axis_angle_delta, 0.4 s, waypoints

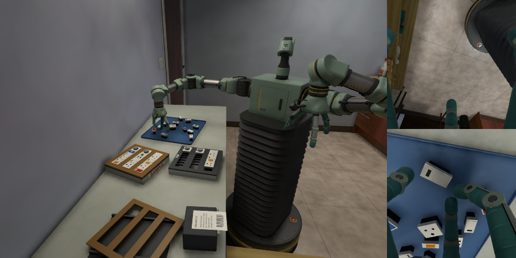R 439 -571 68, 0 0 -100, 13 -99 0, 39, tips 0 -60 147, 10 5 146, -10 6 147. L 356 278 295, 0 0 -100, 0 -100 0, 142, tips 0 82 147, 71 -41 147, -71 -41 147. Base. Camera 1161 496 658, -62 -65 -43, -72 70 -1

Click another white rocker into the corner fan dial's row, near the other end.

right position: 0.0 0.2 -3.3; rotation: -0.45 -0.47 0.76 0.7; gripper: 3.9; thumb: 0.0 0.1 0.0; index: 0.0 0.0 0.0; middle: 0.0 0.0 0.0
left position: 0.0 0.0 0.0; rotation: -0.80 -0.60 0.01 0.1
base: 0.0 0.0 0.0
